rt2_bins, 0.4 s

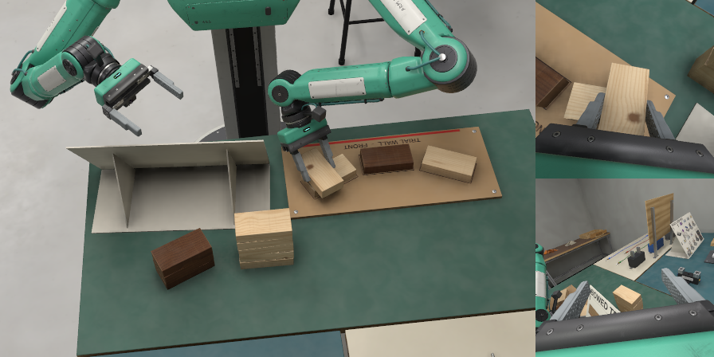R 507 -164 370, 66 73 -15, 74 -67 -4, 110. L 443 164 64, 55 30 -78, 48 -88 0, 60. Base. Camera 1594 70 1516, -62 -1 -79, 4 100 -5

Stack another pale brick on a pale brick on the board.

0 128 128 128 128 128 128 0 128 128 124 129 127 128 71 128 128 128
